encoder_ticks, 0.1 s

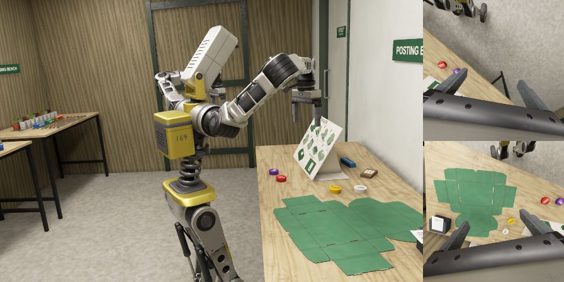R joints -21 130 36 109 -52 86 -142, 374 -278 1190, 0 0 -100, 0 100 0, 110. L joints -2 113 15 107 116 -94 21, 348 406 1162, 0 0 -100, 0 100 0, 110. Torso joints 468. Base. Camera -502 -1275 1476, 41 88 -25, 89 -44 -8
1815,3531,2461,3286,1460,3031,428,110,2021,3337,2214,3266,3365,979,2292,110,468,0,0,2048

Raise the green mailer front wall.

1817,3529,2460,3287,1459,3032,428,110,2022,3337,2214,3266,3366,979,2292,110,468,3,0,1988
